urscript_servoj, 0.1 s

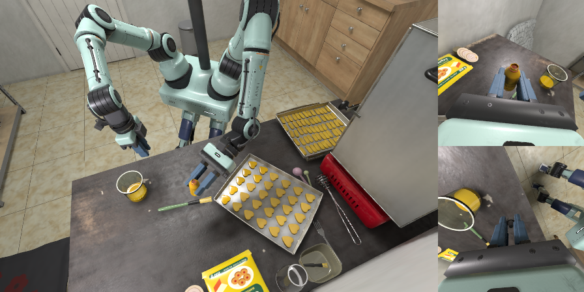R joints -9 41 26 80 -30 67 -73, 402 29 103, -8 16 -98, -90 -43 0, 17. L joints 1 15 -23 118 -66 -42 -150, 476 267 149, 86 -34 -37, -35 -94 5, 28. Torso joints 283. Camera 703 454 693, -56 -26 -79, -40 91 -2
servoj([-0.1658, 0.7098, 0.4574, 1.4038, -0.5320, 1.1769, -1.2804]) # right
rq_move(209) # right
servoj([0.0256, 0.2634, -0.4009, 2.0537, -1.1447, -0.7372, -2.6184]) # left
rq_move(180) # left
set_torso([0.283])

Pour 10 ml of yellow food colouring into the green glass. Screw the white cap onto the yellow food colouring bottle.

servoj([-0.1117, 0.7061, 0.4729, 1.3857, -0.5180, 1.1992, -1.3788]) # right
rq_move(255) # right
servoj([-0.0030, 0.3123, -0.3357, 2.0054, -1.2874, -0.7589, -2.3956]) # left
rq_move(255) # left
